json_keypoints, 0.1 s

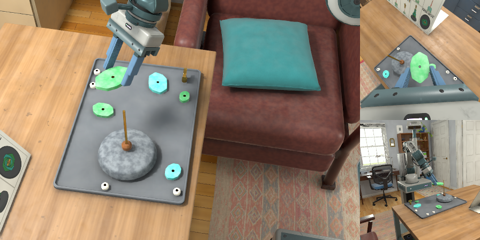R 736 -95 1053, 31 39 -87, 79 -62 1, 50. Camera 526 542 1747, 7 -61 -79, -98 -17 4
{"arm": {"points": [697.9, -142.0, 1157.2, 708.0, -73.3, 1053.2, 763.3, -117.0, 1053.6]}}

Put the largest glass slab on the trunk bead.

{"arm": {"points": [680.1, -96.7, 1179.2, 694.6, -31.2, 1075.2, 741.8, -69.2, 1075.5]}}
